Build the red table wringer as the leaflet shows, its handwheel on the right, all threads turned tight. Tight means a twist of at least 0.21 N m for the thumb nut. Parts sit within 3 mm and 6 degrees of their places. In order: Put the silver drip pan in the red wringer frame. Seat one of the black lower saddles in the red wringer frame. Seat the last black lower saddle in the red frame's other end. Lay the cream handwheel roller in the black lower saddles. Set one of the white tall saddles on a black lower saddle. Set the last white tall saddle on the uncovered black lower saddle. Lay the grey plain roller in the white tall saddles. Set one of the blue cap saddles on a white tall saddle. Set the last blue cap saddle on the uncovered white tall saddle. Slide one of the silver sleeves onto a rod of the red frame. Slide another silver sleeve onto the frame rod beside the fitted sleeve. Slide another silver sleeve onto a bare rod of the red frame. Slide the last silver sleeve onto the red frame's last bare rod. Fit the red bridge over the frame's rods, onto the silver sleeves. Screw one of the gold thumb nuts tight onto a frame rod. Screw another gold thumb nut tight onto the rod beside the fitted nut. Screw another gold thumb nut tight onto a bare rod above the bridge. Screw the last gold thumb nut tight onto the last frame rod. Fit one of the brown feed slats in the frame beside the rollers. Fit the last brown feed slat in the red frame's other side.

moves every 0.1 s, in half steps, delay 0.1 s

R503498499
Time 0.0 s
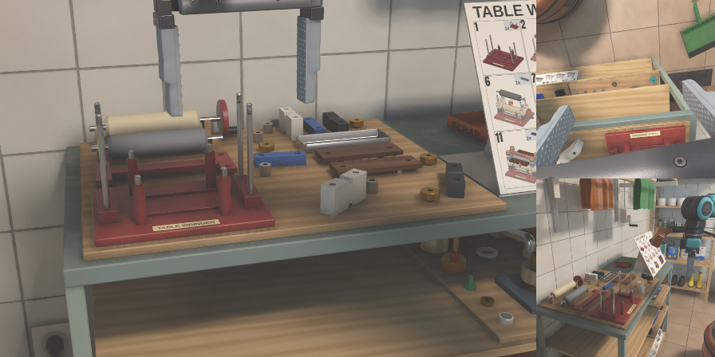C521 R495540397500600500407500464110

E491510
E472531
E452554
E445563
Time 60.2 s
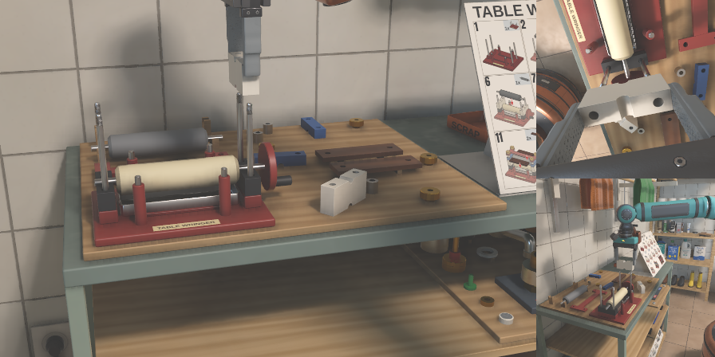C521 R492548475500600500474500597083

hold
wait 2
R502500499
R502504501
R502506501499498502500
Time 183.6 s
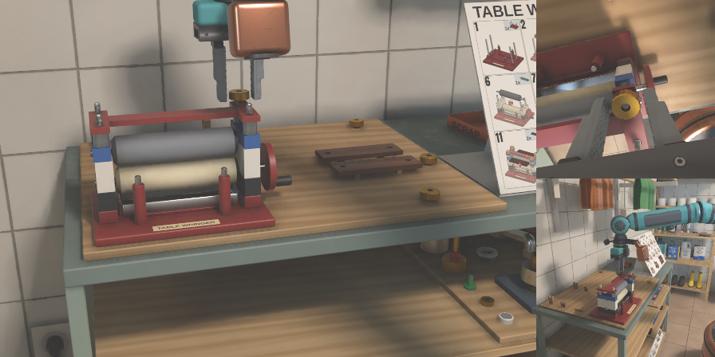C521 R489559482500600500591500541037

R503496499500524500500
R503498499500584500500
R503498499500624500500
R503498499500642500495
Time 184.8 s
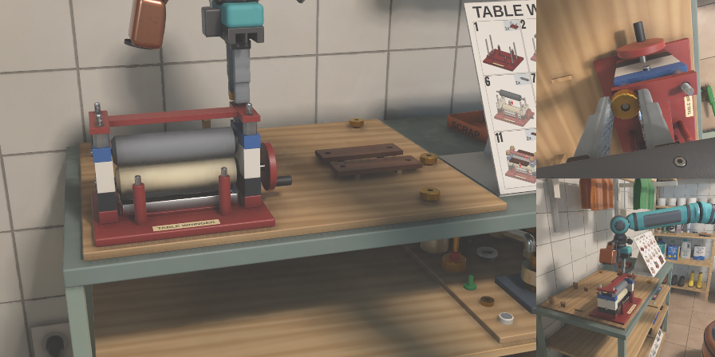C521 R489559482500600500505500400027

R504498498502648500500
R504498497502648500500
R504498499502648499500
R502498499500648500500
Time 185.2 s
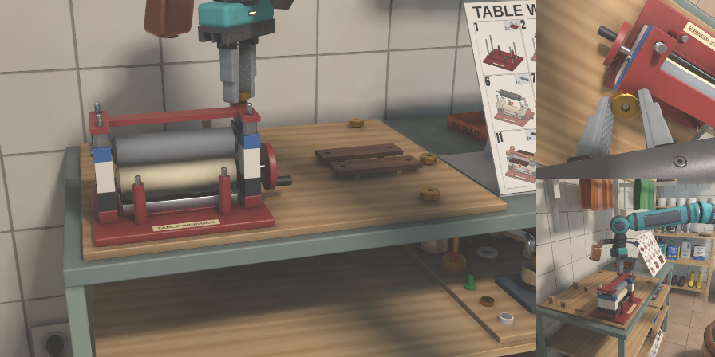C521 R490559482500600500430500428027

R501498499500648500500
R503498499500648500500
R503498499500648500500
R502498500500648500500
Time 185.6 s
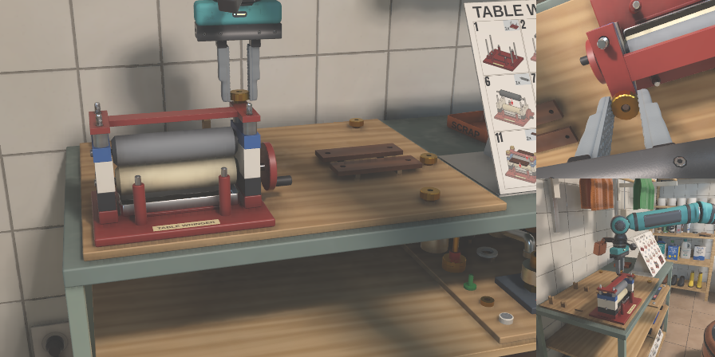C521 R490559482500600500400500503026

R502498500500648500500
R502498500500648500500
R502498499500648500500
R503498500500646500500
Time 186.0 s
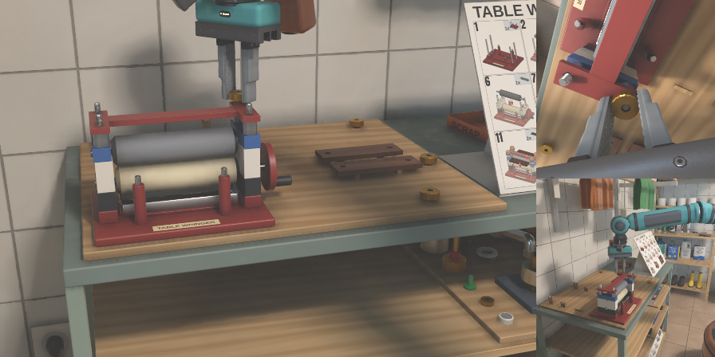C521 R489559482500600500435500576025

R503498500500646500500
R503498499500648500500
R504498499500648500500
R504498498500640500500
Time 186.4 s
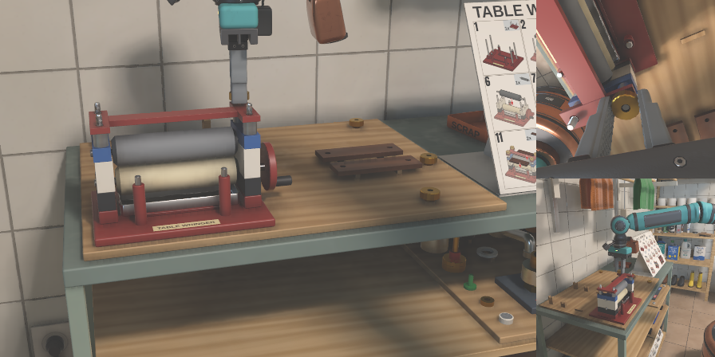C521 R489559482500600500511500599025

R504498498500602500500
hold
hold
hold
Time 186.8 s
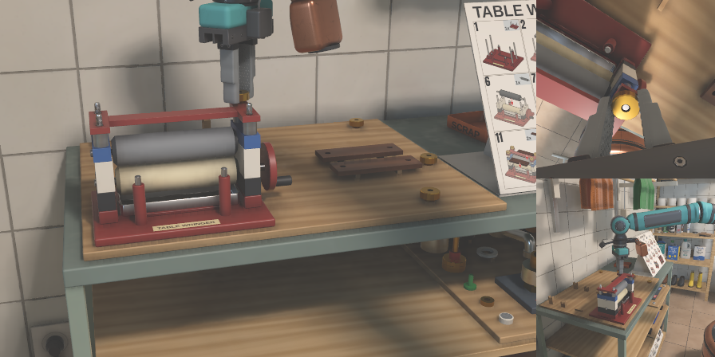C521 R489559482500600500553500585025

hold
hold
R502496499
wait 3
R503498498500456500511
R503498498500410500500
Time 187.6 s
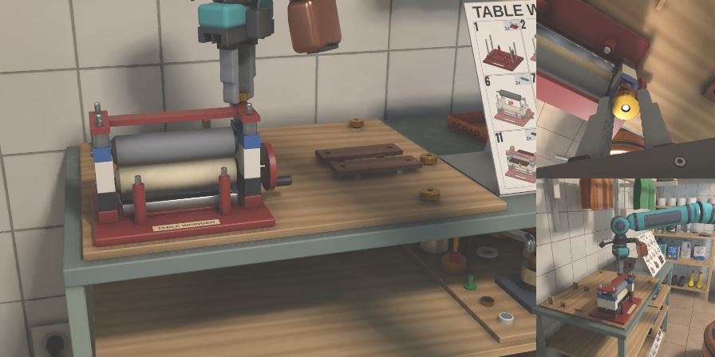C521 R489559482500600500553500585026

R503498498500374500500
R504496499500362500500
R502496498500358500500
R502496498500356500500
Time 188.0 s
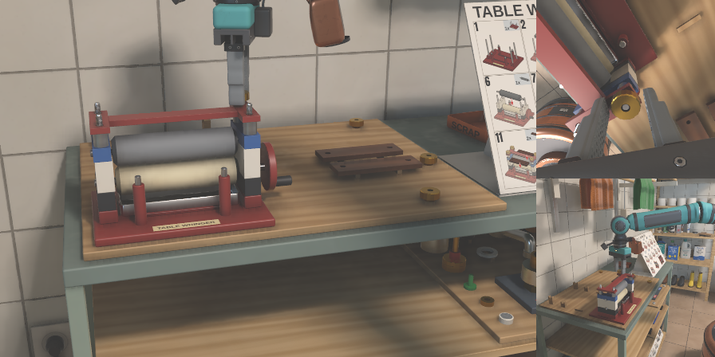C521 R490559482500600500490500599036

R502498498500356500500
R503498499500356500500
R503498500500356500500
R503496500501356501500
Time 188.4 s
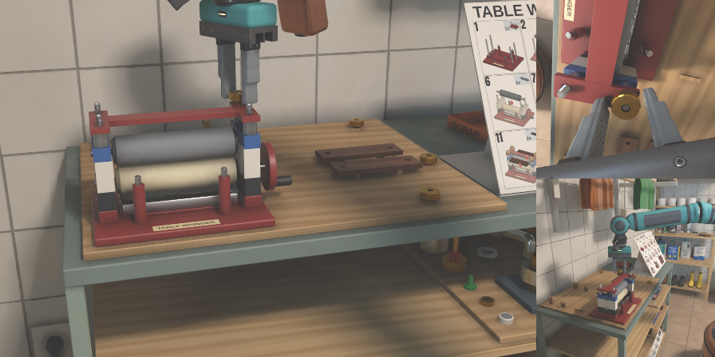C521 R489559482500600499421501561036

R503496498501356502500
R504496499501356502500
R502496498500356500500
R502498500500356500500
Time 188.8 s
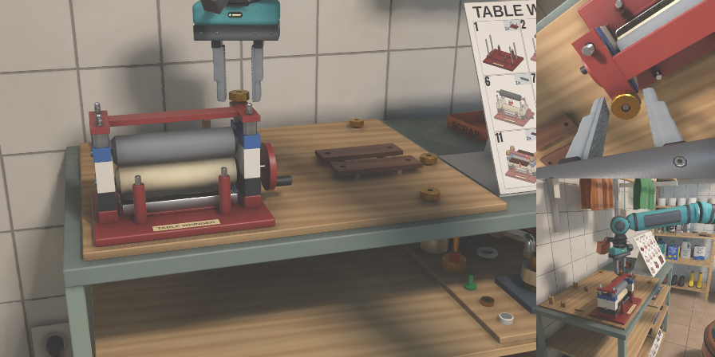C521 R490559482500600500401500485036

R502498499500356500500
R503498499499356502500
R503496500499356502500
R503496500498358501500
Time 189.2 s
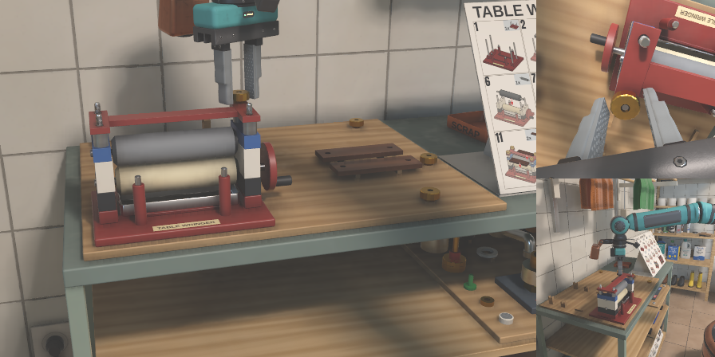C521 R490559482501600500442500418036

R502496499501358502500
R502496499501356502500
R502496498500356500500
R502496498500356500500
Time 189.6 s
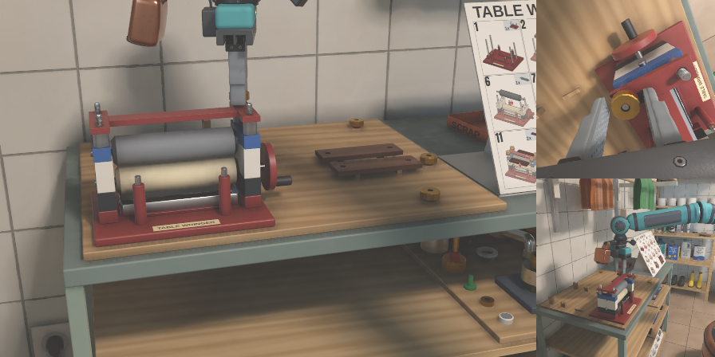C521 R489559482500600501519501402036

R502498499500356500500
R503498499500356500500
R503496500498356499500
R502496499499364498500
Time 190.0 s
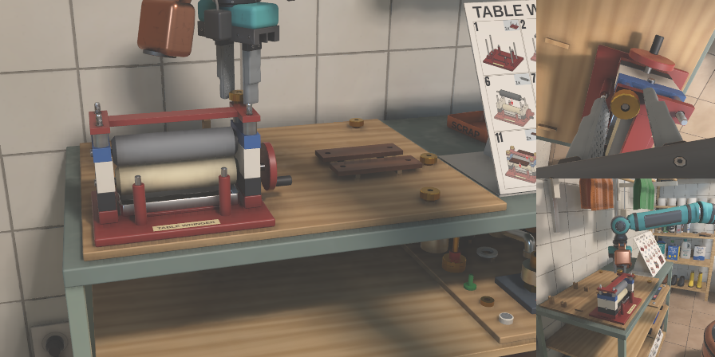C521 R490559482500600501584501446036

R502496499499402498500
R502498499500452500477
R502498500500520500500
R502498498500576500500
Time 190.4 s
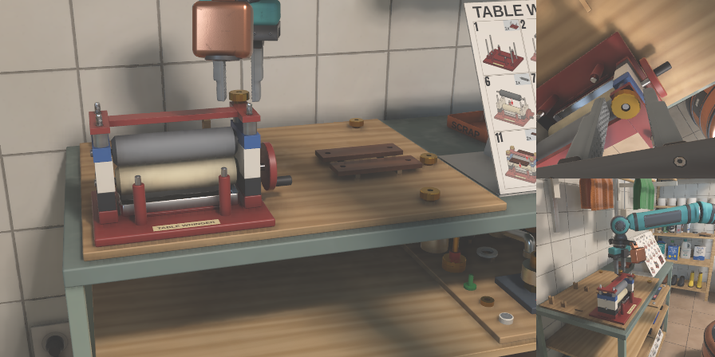C521 R490559482500600500600500493027

R502498500500612500500
R502498500500628500500
R502498499500632500500
R503498498500634500500
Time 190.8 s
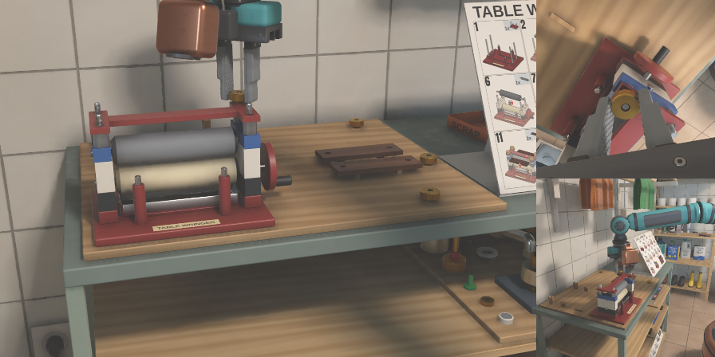C521 R489559482500600500579500439027

R504498499500634500500
R503498500500634500500
R503498499500634500500
R502498499500634500500
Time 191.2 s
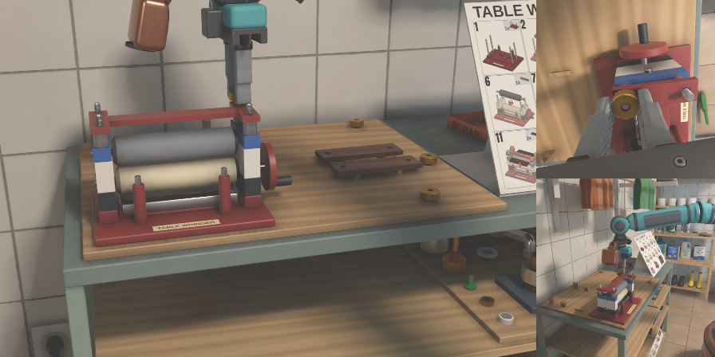C521 R489559482500600500516500401027

R502498498500634500500
R504498498500634500500
R504498499500634500500
R504498498500630500500
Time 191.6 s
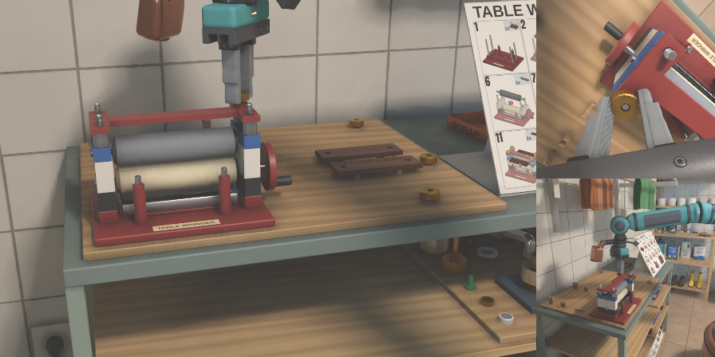C521 R489559482500600500444500417027

R503498497500614500500
R503498497500596500500
R504498498500582500500
R503498499500574500500
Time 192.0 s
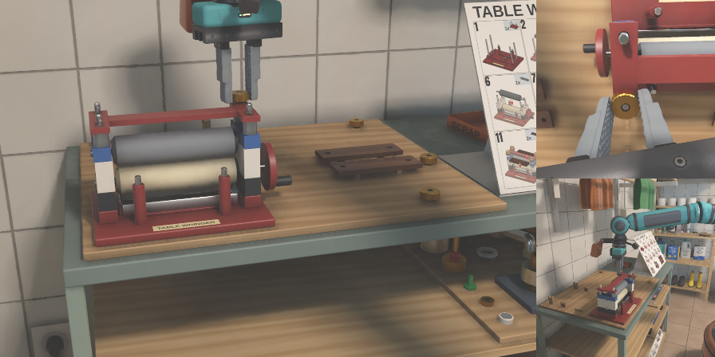C521 R489559482500600500406500465027

R503498499500572500500
R502498498500570500500
R502498498500558500500
R502498498500544500500
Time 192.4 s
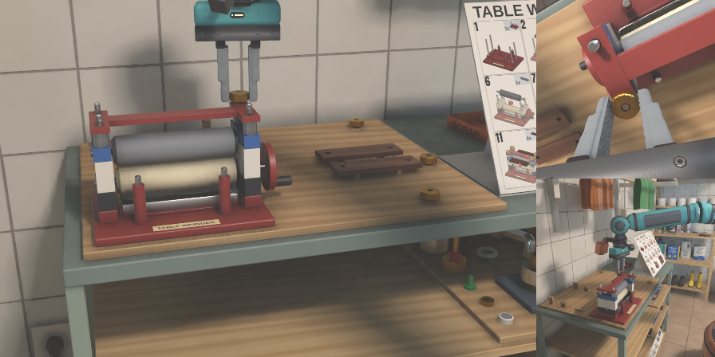C521 R490559482500600500400500508027

R502496500500496500500
hold
hold
hold
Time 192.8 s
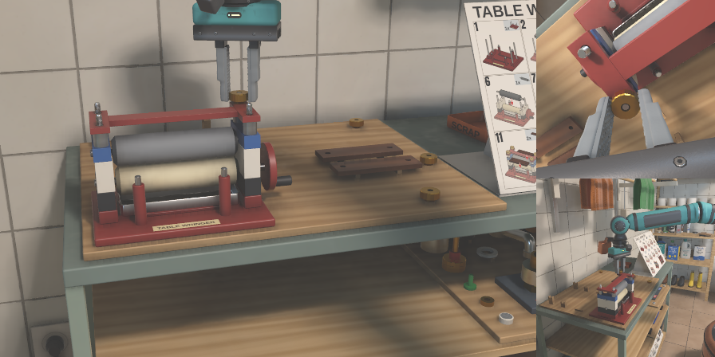C521 R490559482500600500400500509027

hold
R502496498500510500500
R502496498500524500500
R502496498500536500500
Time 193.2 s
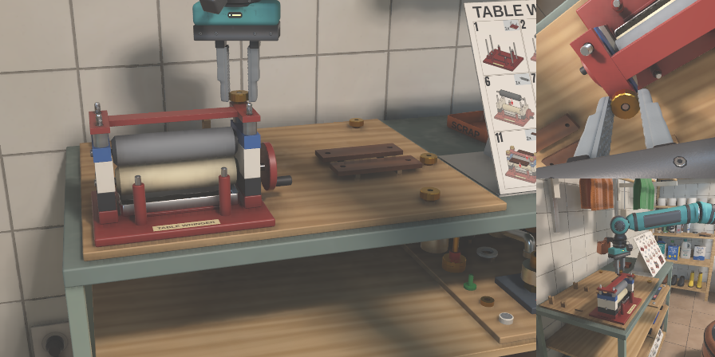C521 R490559482500600500400500509027

R502496498500542500500
R502496498500542500500
R502496498500544500500
R502496499500544500500
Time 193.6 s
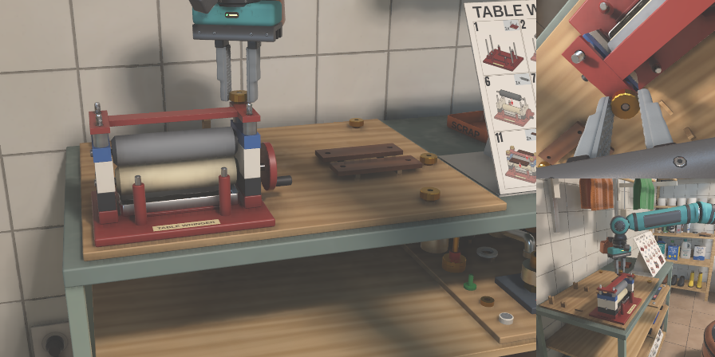C521 R490559482500600500404500529027

R502496499501542502500
R502498499501532502500
hold
R502498499500508500500
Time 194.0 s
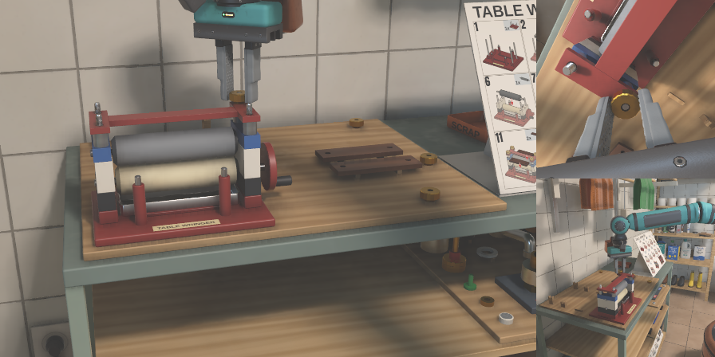C521 R490559482500600500412500548027

hold
hold
R502498499500514500500
R502498499500526500500
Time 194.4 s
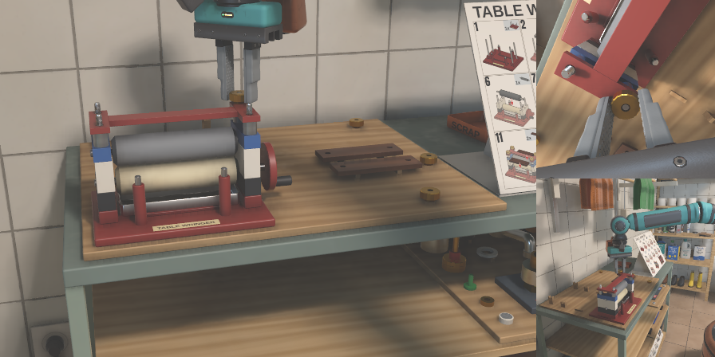C521 R490559482500600500414500551027

R502498499500536500500
R502496499500540500500
R502496499500540500500
R502496499500538500500
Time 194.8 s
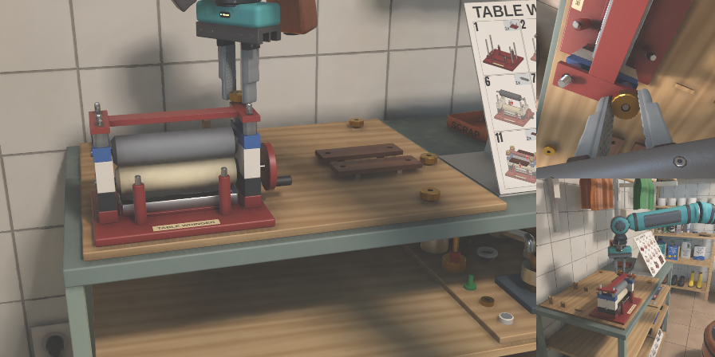C521 R490559482500600500426500567026

R503496500500528500500
hold
hold
hold
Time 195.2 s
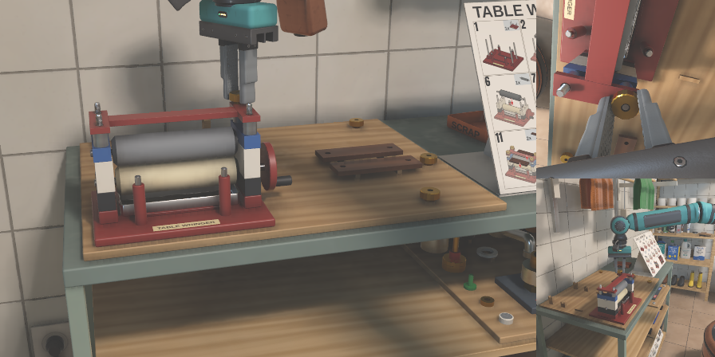C521 R490559482500600500434500575025

hold
R501496498502502501510
R501496498502502501509
hold
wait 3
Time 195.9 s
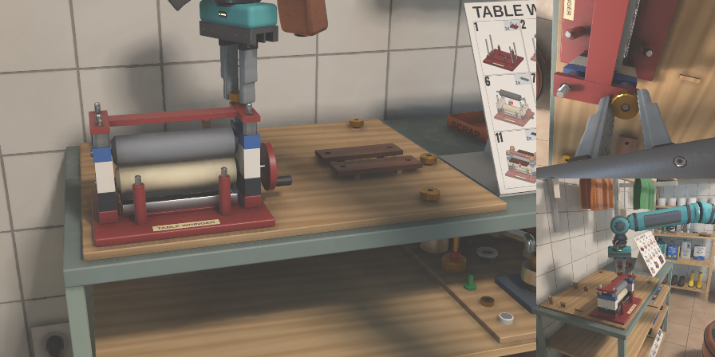C521 R489559482500600500434500575034

R503494500
R507472498500500500500
R517450499500496500500
R554450496500482500500
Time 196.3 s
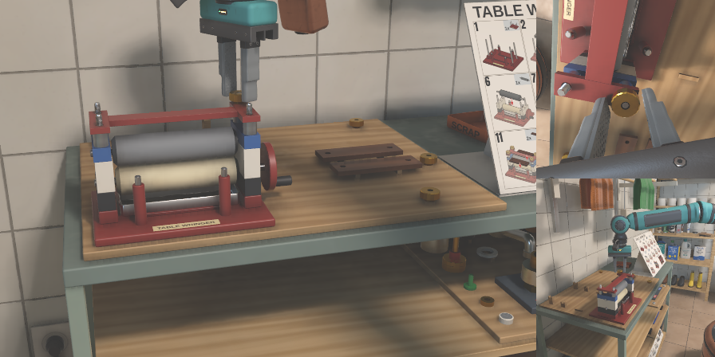C521 R490556482500600500434500575034

R592468492500466500508
R621496492500456500500
R634518491500450500500
R640536490500448500500
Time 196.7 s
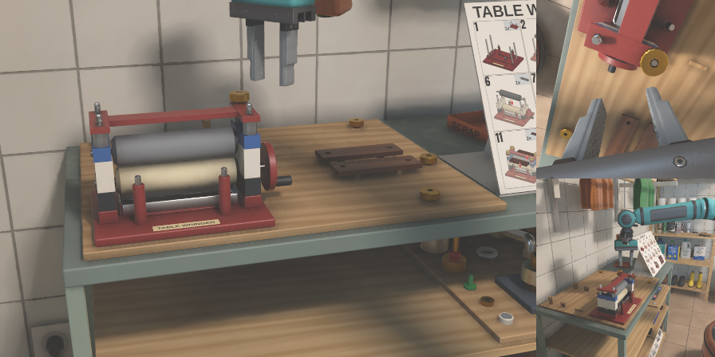C521 R506554481500600500420500560042

R640548490500448500500
R640556489500448500500
R637562490502450499500
R636566490502450499500
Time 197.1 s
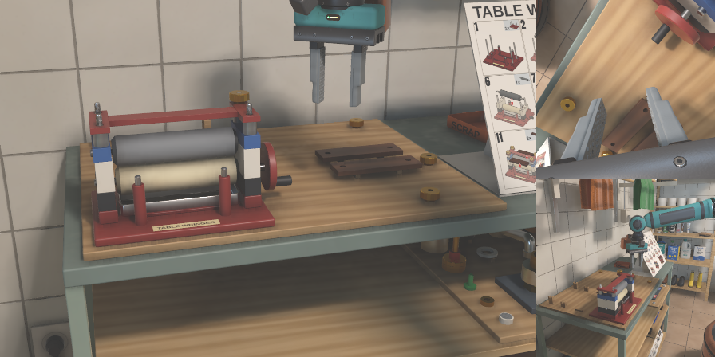C521 R528563480499600499406499534042

R633572490502450499500
R628578490502452499500
R619584491500456500500
R592580493500466500500
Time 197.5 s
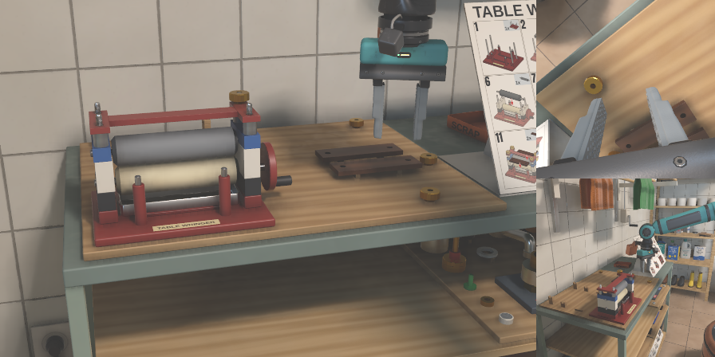C521 R549576479499600500400499508042

R564568495500478500500
R534546497502488498500
hold
hold
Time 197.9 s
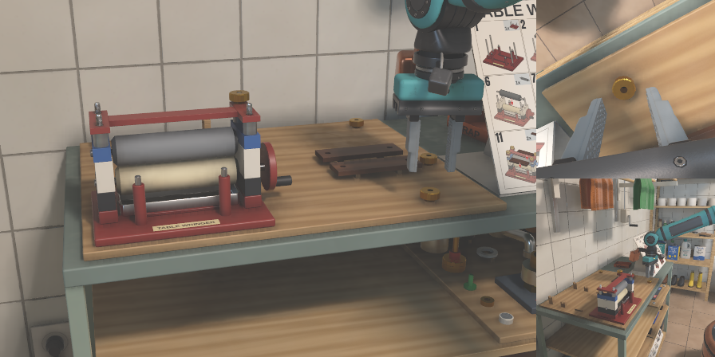C521 R557585478499600500400499498042

R502500498500500500500
hold
hold
R500508498
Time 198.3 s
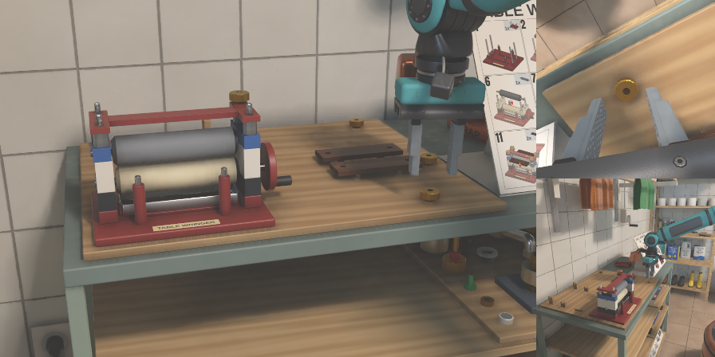C521 R557585478500600500400499497042

R500518500500502500500
R500532500
R500538500
R500536498
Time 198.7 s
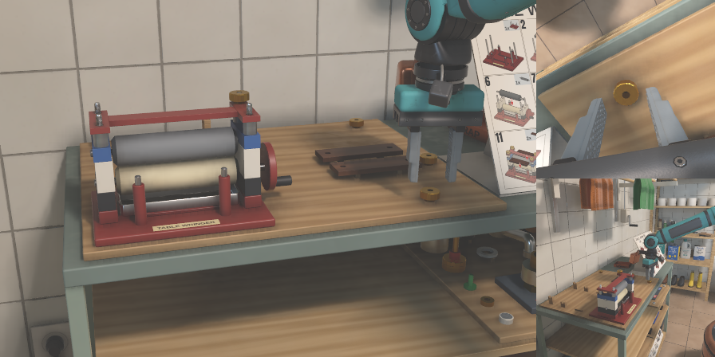C521 R557589478500600500400500498042

R500530498
R500518498
R502510498
R502504498
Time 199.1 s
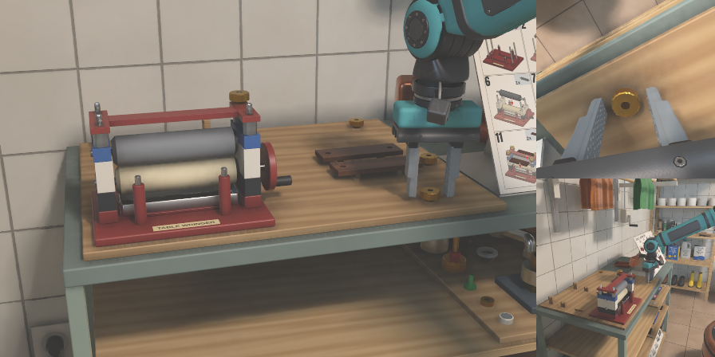C521 R557594478500600500400500498042

hold
hold
R500498498500500500480
hold
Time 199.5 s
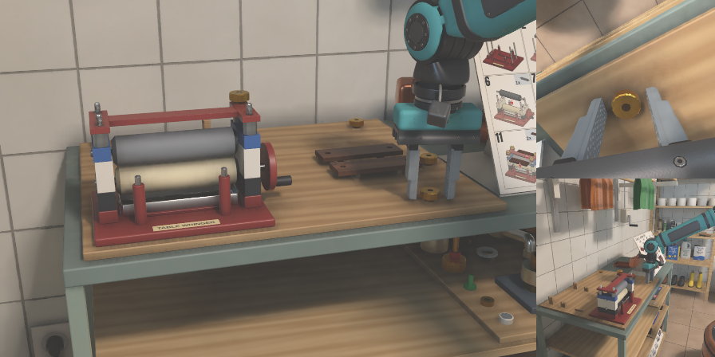C521 R557594478500600500400500498040

hold
hold
R498486498500498500500
R490464498500496500495
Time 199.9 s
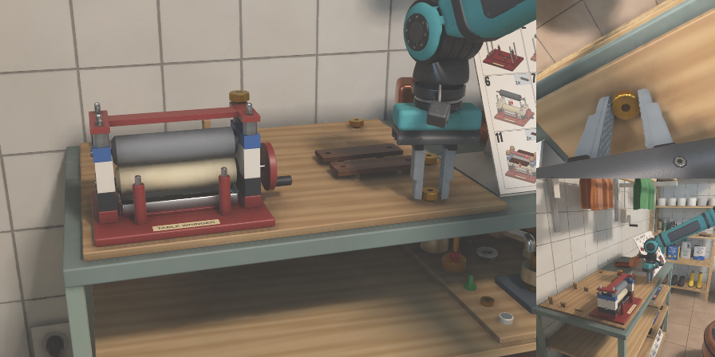C521 R556594478500600500400500498026

R470438493500488500500
R440418488500478500500
R415408484500470500500
R397408481500464500500
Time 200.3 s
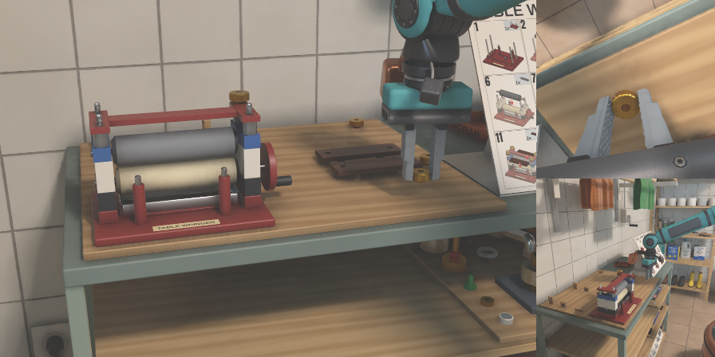C521 R549583477500600500401500488026

R390410481500462500500
R386412478500460502500
R382414477500458502500
R379418478499456502500
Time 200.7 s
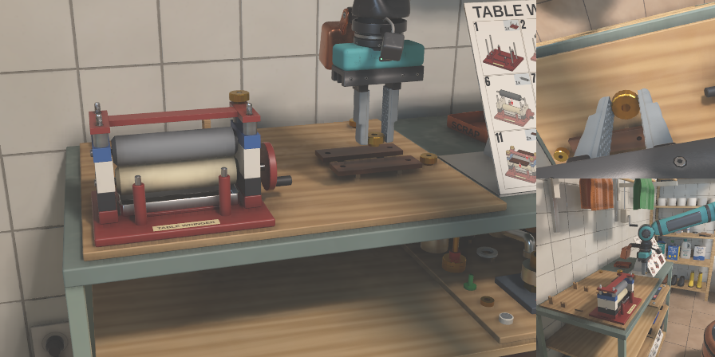C521 R531569474500600500406500467026

R378422478499456502500
R377426478499456502500
R375430477499456502500
R372438477499454502500
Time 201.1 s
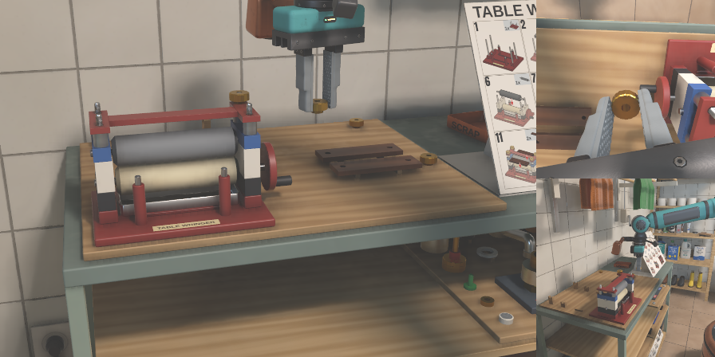C521 R511557471500600500417500444026

R387458478499460502500
R413488481499468502500
R447506488499458502500
R474510495500428500500
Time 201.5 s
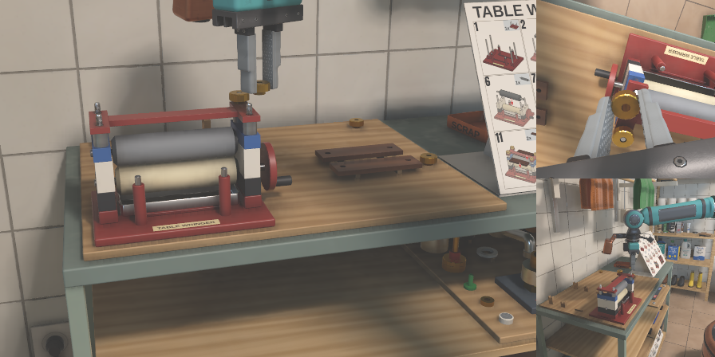C521 R495553468500600499431500428026

R492504497500396500500
R499498498500376500500
R502498499500370500500
R502498499498368501500
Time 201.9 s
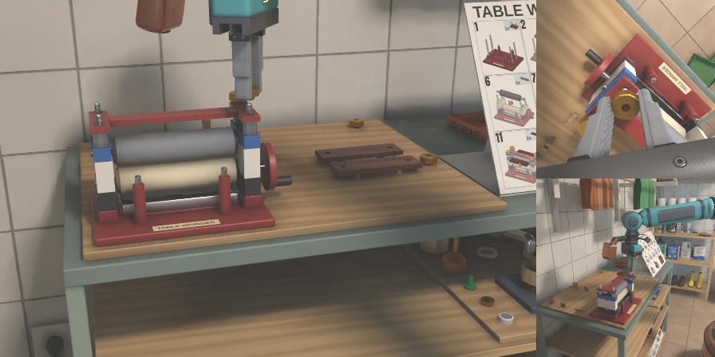C521 R493554467501600500486500401026

R502498500498366500500
R504496500498366500500
R504496499500388500500
R503496499500428500500
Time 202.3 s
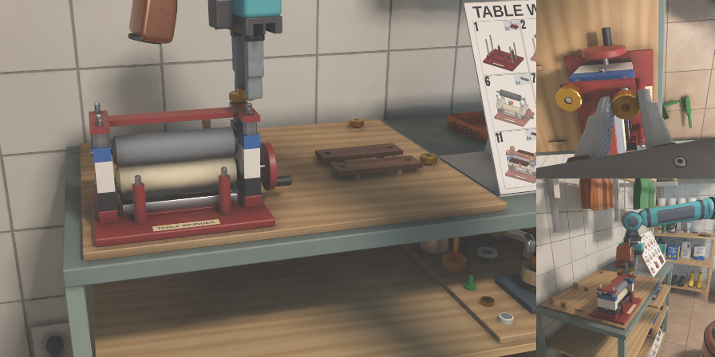C521 R493554468501600500555499417026

hold
hold
hold
hold
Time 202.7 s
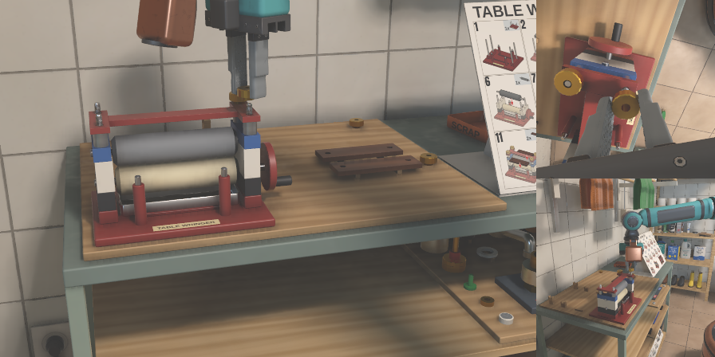C521 R493554468501600500567499426026

hold
R503502500
R503506500499500501500
R503508500
R503510500
R503510500
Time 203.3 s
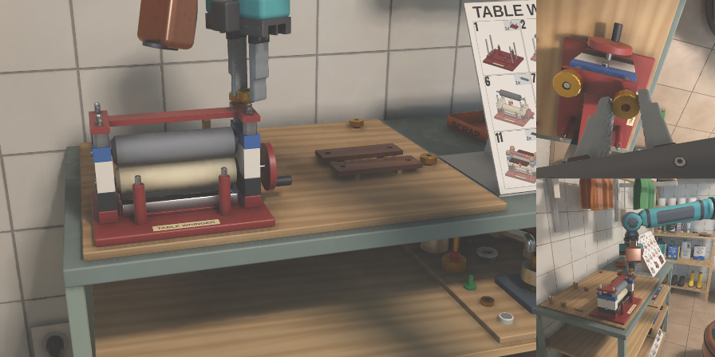C521 R493555468500600499567499426026

R503510500
R503510500
R501508499
R501506499
